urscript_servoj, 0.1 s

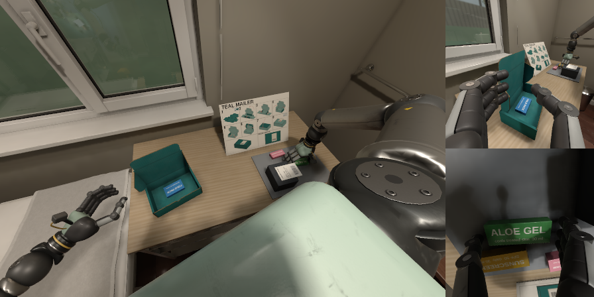R joints 68 82 -113 74 -45 8 17, 335 -659 29, 0 0 -100, 35 94 0, 126, tips 0 -75 145, 23 73 147, 0 72 147, -23 73 147. L joints 37 76 -85 112 19 30 141, 472 177 256, 46 -88 -8, -89 -46 -7, 38, tips 0 29 145, 23 -28 147, 0 -27 146, -23 -27 147. Torso joints 839. Base. Head -30 52. Camera 118 -39 778, 53 -31 -79, -50 -87 0
servoj([1.1810, 1.4230, -1.9800, 1.2889, -0.7811, 0.1430, 0.2967]) # right
rq_move(0) # right
set_thumb([0.000, -0.075, 0.145]) # right
set_index([0.023, 0.073, 0.147]) # right
set_middle([0.000, 0.072, 0.147]) # right
set_ring([-0.023, 0.073, 0.147]) # right
servoj([0.6410, 1.3340, -1.4890, 1.9634, 0.3271, 0.5286, 2.4582]) # left
rq_move(178) # left
set_thumb([0.000, 0.029, 0.145]) # left
set_index([0.023, -0.028, 0.147]) # left
set_middle([0.000, -0.027, 0.146]) # left
set_ring([-0.023, -0.027, 0.147]) # left
set_torso([0.839])
set_base([0.000, 0.000, 0.0000])
set_head([-0.5221, 0.9084])

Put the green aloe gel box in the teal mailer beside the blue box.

servoj([1.1817, 1.4238, -1.9798, 1.2901, -0.7816, 0.1423, 0.2966]) # right
rq_move(25) # right
set_thumb([0.000, -0.065, 0.145]) # right
set_index([0.023, 0.064, 0.147]) # right
set_middle([0.000, 0.063, 0.147]) # right
set_ring([-0.023, 0.063, 0.147]) # right
set_index([0.023, -0.028, 0.146]) # left
